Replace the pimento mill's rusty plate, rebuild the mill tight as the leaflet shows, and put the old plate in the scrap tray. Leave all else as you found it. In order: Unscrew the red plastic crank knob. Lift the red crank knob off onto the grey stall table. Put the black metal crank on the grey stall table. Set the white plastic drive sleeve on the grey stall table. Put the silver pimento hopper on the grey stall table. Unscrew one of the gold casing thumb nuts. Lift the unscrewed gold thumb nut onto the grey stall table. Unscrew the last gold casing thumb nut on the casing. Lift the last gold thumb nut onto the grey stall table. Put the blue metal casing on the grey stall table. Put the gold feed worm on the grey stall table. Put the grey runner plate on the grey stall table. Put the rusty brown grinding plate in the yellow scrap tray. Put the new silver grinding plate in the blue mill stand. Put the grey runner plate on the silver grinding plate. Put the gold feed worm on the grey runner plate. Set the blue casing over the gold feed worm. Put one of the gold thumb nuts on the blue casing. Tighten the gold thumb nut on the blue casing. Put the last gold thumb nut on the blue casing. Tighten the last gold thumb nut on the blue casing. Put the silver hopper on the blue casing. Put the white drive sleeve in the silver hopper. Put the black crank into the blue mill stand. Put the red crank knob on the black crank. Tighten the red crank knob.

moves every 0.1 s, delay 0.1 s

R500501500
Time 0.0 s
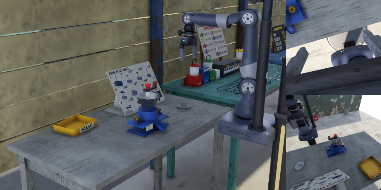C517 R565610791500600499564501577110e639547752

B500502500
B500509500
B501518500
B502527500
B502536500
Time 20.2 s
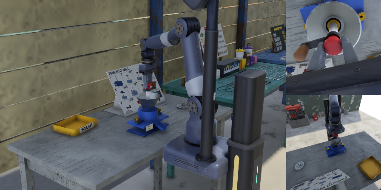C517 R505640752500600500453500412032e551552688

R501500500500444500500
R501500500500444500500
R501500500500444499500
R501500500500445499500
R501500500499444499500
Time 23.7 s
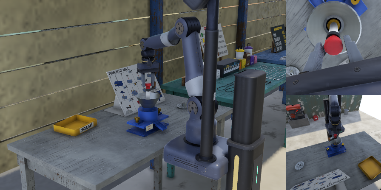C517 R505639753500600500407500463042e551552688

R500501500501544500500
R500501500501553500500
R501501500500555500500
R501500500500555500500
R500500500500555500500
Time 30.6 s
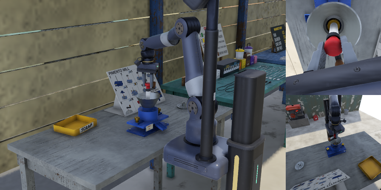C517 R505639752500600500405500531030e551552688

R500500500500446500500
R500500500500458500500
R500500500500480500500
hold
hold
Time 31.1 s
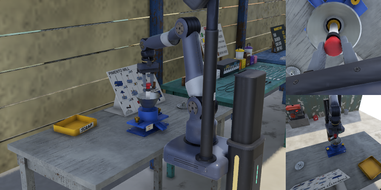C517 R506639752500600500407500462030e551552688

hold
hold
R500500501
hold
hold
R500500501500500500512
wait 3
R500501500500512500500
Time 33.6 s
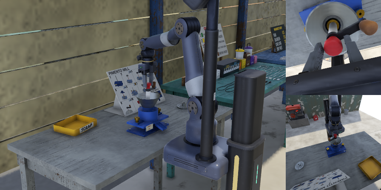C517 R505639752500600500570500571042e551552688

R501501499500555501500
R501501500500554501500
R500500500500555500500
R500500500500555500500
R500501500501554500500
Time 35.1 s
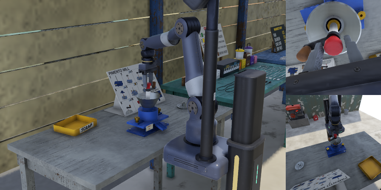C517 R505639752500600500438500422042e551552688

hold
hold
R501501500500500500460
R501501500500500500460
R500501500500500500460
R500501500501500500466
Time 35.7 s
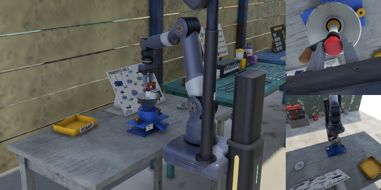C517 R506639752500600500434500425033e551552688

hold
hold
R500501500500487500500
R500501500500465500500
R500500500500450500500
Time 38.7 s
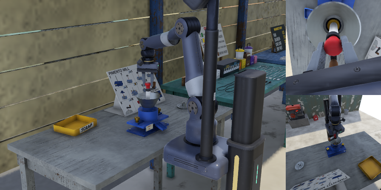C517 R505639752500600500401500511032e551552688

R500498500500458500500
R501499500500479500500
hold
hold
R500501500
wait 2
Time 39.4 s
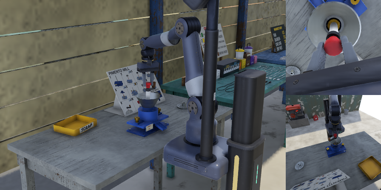C517 R505638752500600500407500463032e551552688

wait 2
R500498500
R500493500
R501486500
R501481502
R501477513500503500500
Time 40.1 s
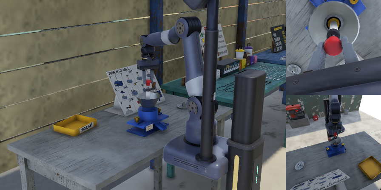C517 R506633752500600500407500463032e552551687

R501477527500508500500
R502487541500516500500
R502500550500522500500
R502516552500527500500
R502529547501531500500
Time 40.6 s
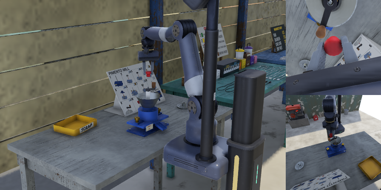C517 R506627772500600500401500488032e548556697

R502539541501534500500
R502545535501535500500
R502549529501536500500
R501551525501537500500
R501553522501537500500
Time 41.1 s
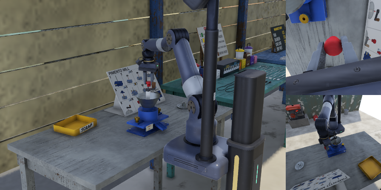C517 R507649792500600500414501551032e542568717

R501553520501535500500
R501553517501533500500
R501554515501531500500
R501555514501527500500
R501552512501522500500
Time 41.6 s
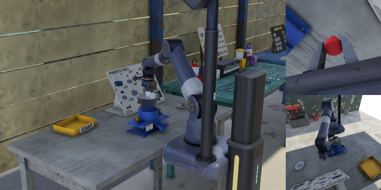C517 R507678802501600500461501592032e538584731

R501546509501515500500
R501535505501507501500
R500522502
R500513500500500500500
R500507499
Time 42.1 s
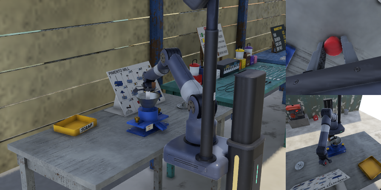C517 R507698806500600500479500598032e536596739

R500505499
R500505499
hold
hold
R500503500
R500502500500500500516
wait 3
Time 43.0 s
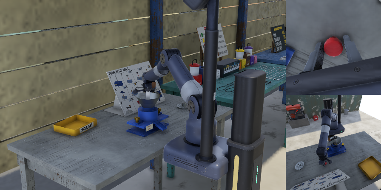C517 R507699806500600500479500598044e536598739

hold
hold
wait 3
R501499500
hold
hold
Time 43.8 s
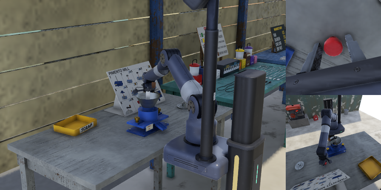C517 R507698806500600500479500598048e536597739

R500501499
hold
R500494499
R500483500
R500470496500503500503
R500459490500509500500
R500453483500517500500
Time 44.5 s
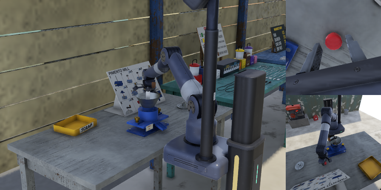C517 R507691805500600500481500598051e536593737

R499451479500526500500
R499451477500532500500
R500452476500537500500
R500453476500539500500
R499455476500540500500
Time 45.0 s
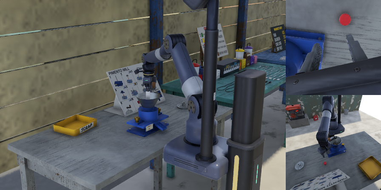C517 R507665794500600501531499595051e540574723

R499456475499541500500
R499457476499541500500
R499458475500541500500
R499457472500541500500
R499460468500539500500
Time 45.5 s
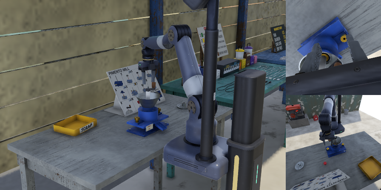C517 R506640780500600500589500546051e544562708

R499465463500536501500
R499478459500532501500
R498498458499526500500
R498512463499518500500
R499516474500509500500
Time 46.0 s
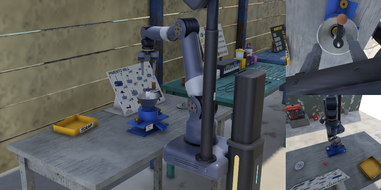C517 R506626760500600500599500484051e551553691

R500512485500503500500
R500506494
hold
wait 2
R501501500
R501509500500508500500
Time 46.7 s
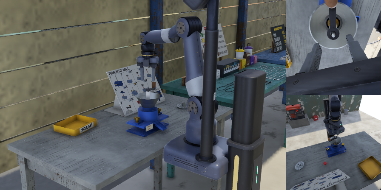C517 R505631752500600500597500476051e552551686

R500522500500522500500
R500530500500523500500
R501528500500512501500
R501521500
R500514500
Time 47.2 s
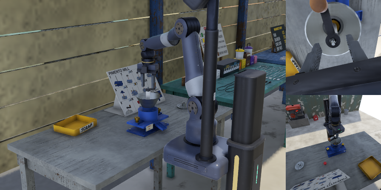C517 R506641752500600500588500452051e551552689

R500509499500500500460
R500504499500500500460
R500501500500500500460
R500500500500500500460
R501501500500500500467
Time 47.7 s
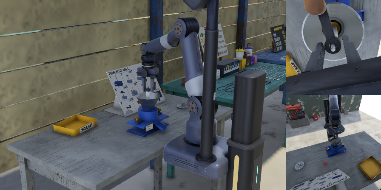C517 R505645752500600500588500452033e550553690

hold
hold
hold
R501494500
R501487500
R500475500
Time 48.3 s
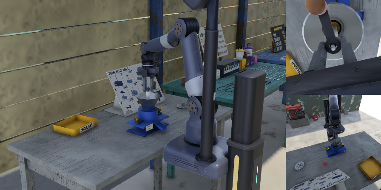C517 R506643752499600499588500452029e550552690

R501469501
R505474507
R511486515500499500500
R518502524500496499500
R524515531500494499500
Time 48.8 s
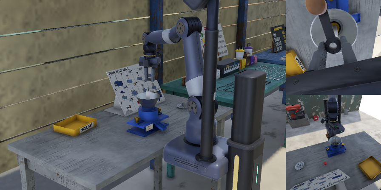C517 R509632757499600499588500453029e552551688

R526523534500492500500
R527527534501491500500
R524531532501490500500
R522535529501489500500
R520539526500489500500
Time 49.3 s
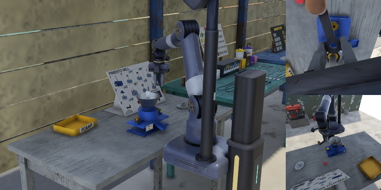C517 R522646775500600499595500469029e552556701

R519541524500489500500
R517543522501489500500
R515544519501489500500
R513545517501489499500
R512546516501490499500
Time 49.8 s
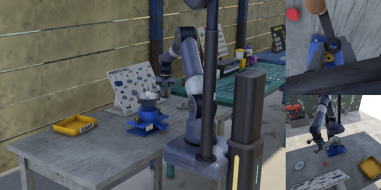C517 R531669787500600499599500489029e552566717

R511547513500491500500
R510547511500493500500
R507544509501495500500
R504537506501497500500
R503527503
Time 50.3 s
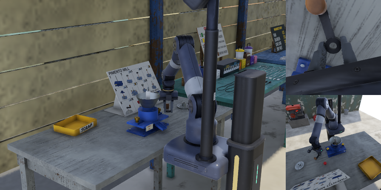C517 R536694794500600499600500503029e551579732

R501518500
R500511499
R500508498
R501505499
hold
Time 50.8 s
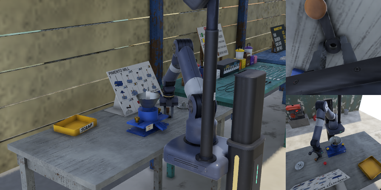C517 R537701795500600501600500503029e551584736

hold
R500502499499500500500
hold
R500502499499500500521
hold
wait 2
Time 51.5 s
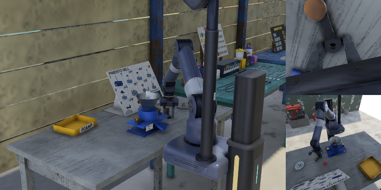C517 R537701795500600500600500503042e551584736

hold
hold
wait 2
R499490499
R499477498500500500497
R496464495
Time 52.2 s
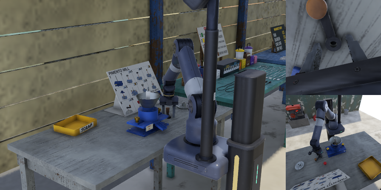C517 R537698794500600500600500503050e551583735

R492456490
R489452485
R488454482
R487455482
R486456481
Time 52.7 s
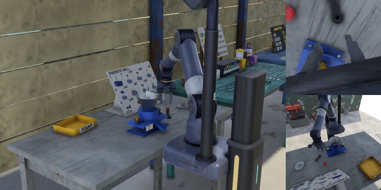C517 R532674787500600500600500504046e551570722

R485455481
R485455481
R485456480
R485457479
R484457478
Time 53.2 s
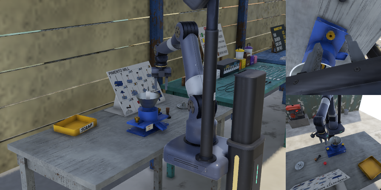C517 R524649776500600500600500504046e552559706

R482459476
R479466472
R477475469
R476494468
R477511470
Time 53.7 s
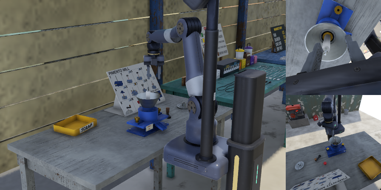C517 R512631761500600500600500504046e553552692

R483518477
R489515485
R495509492
R499504498
hold
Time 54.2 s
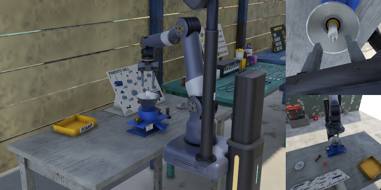C517 R506637752500600500600500504046e551552687

R500501500
R500502500
R500513500
R500524500
R500527501
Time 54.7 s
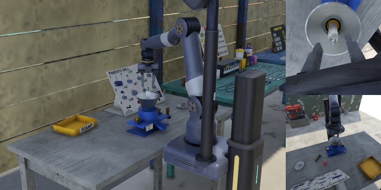C517 R506641752500600500600500504046e551552688

R500526501
R500521500
R500513500
R501507500
hold
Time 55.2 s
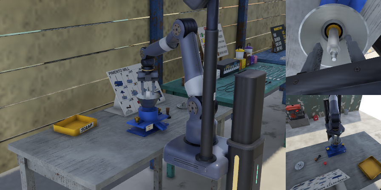C517 R505651753500600500600500504046e548554692

hold
R500500500500500500460
R500500500500500500460
R500501500500500500460
hold
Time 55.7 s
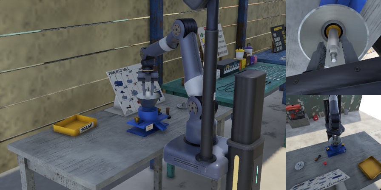C517 R505652753500600500600500504028e548554692

hold
hold
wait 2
R500494500
R500486500
R500474500
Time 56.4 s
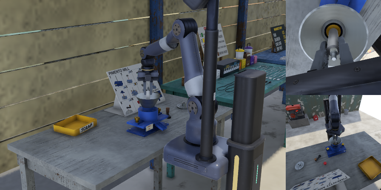C517 R505650753500600500600500504021e548554692

R500465500
R500458500
R500454500
R500453501
R501457501
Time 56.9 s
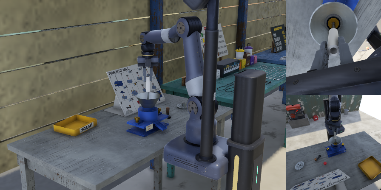C517 R505628753500600500600500504021e552551686

R508471499
R518486498
R530504498
R538518498
R540526497
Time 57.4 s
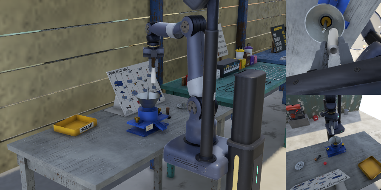C517 R515619752499600500600501504021e557549682

R540531497
R538535497
R534538497
R529541497
R527544497
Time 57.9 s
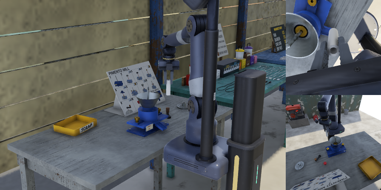C517 R535638751499600500600501504021e562548678

R524545498
R521545498
R519547498
R518547498
R515547499
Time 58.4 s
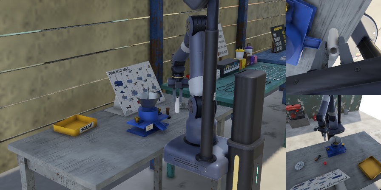C517 R547663750500600500600500503021e562550686

R513546499
R509539499
R505529499
R502520499
R501513499
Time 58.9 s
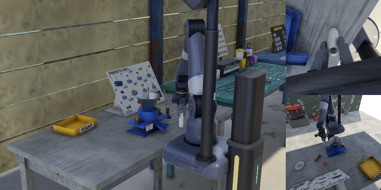C517 R552683750500600500600500503021e561555702

R500508500
R500505500
hold
hold
R500501500
R500501500500500500525
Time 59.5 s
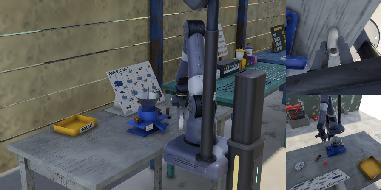C517 R552686750500600500600500503021e560557705

hold
hold
hold
hold
hold
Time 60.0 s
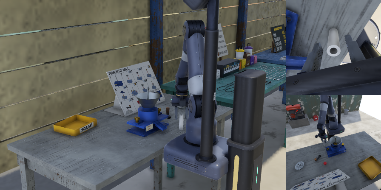C517 R552686750500600500600500503046e560557705

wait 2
R500489500
R499475500500499499484
R495463497500493497500
R489457494500485495500
R482455492502476492500
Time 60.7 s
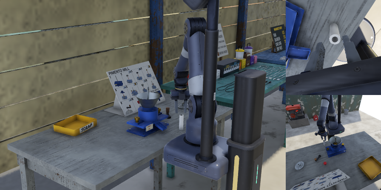C517 R550674749503600500599497511033e561553697

R477458491503469489500
R473462490504465488500
R470466489506463489500
R466472489508463490500
R462476487509462491500
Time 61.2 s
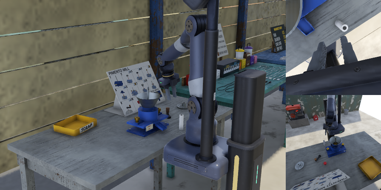C517 R536652743518597517572475565030e561548676

R458484486510463493500
R453489484511464495500
R453494484510469497500
R455498484508475498500
R464500486505484499500
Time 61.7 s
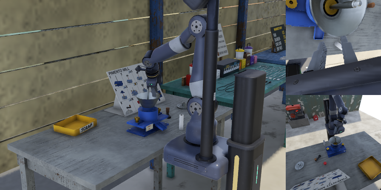C517 R513645735509589545517454587030e564547667

R476501490502493500500
R489501496
R496501499
hold
hold
hold
